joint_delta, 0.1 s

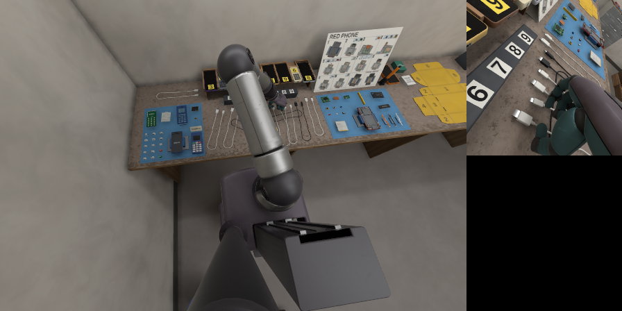R joints -17 66 -36 88 -8 31 98, 562 -184 28, 0 0 -100, -1 -100 0, 15, tips 17 26 106, 17 68 108, 6 43 74, -10 40 66, -21 39 59. Torso joints 734. Base. Camera -2 147 794, 36 -5 -93, -13 -99 0

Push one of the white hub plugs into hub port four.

R503537506471508499513501t500500500i500499500m500500499r500500500l500500500 B500500500
